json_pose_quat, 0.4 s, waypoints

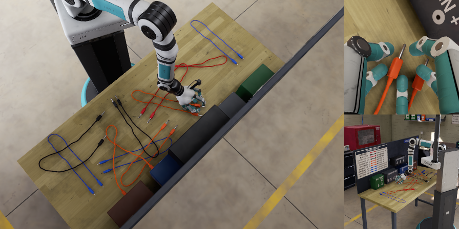R 487 368 29, 43 57 -71, 62 -75 -22, 44, tips 0 -30 147, 29 -10 146, 18 25 146, -17 24 146, -28 -10 146. Base. Camera 868 15 1351, -27 15 -95, 37 93 4
{"arm": {"position": [0.487, 0.368, 0.029], "rotation": [0.224, -0.882, -0.274, -0.311], "gripper": 0.044, "thumb": [0.000, -0.030, 0.147], "index": [0.029, -0.010, 0.146], "middle": [0.018, 0.025, 0.146], "ring": [-0.017, 0.024, 0.146], "little": [-0.028, -0.010, 0.146]}, "base": [0.000, 0.000, 0.000]}

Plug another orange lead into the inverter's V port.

{"arm": {"position": [0.487, 0.368, 0.028], "rotation": [0.219, -0.883, -0.276, -0.311], "gripper": 0.018, "thumb": [0.000, -0.014, 0.147], "index": [0.015, -0.005, 0.147], "middle": [0.009, 0.013, 0.147], "ring": [-0.010, 0.013, 0.146], "little": [-0.014, -0.005, 0.146]}, "base": [0.000, 0.000, 0.001]}
